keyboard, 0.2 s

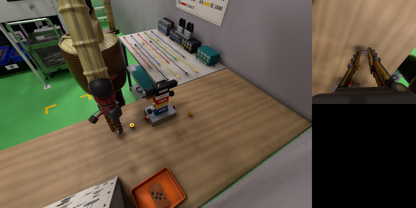R -197 609 381, 0 100 0, -82 1 57, 26. Base. Camera 650, 0 74 67, 100 0 0

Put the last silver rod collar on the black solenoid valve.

-
